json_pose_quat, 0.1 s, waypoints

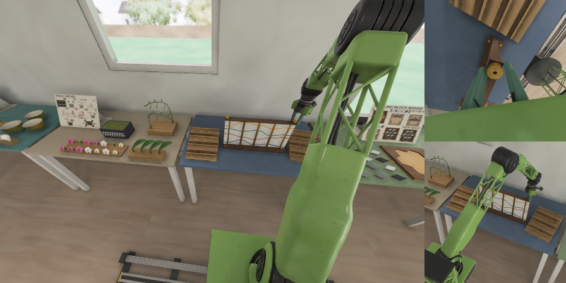R 860 -264 1011, 0 0 -100, -83 -56 0, 36. Base. Camera 21 204 1588, 71 8 -70, 11 -99 0
{"arm": {"position": [0.860, -0.264, 1.011], "rotation": [0.001, -0.884, 0.468, 0.001], "gripper": 0.036}, "base": [0.000, 0.000, 0.000]}

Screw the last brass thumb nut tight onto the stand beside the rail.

{"arm": {"position": [0.861, -0.264, 1.012], "rotation": [0.001, -0.925, 0.381, 0.000]}, "base": [0.000, 0.001, 0.000]}
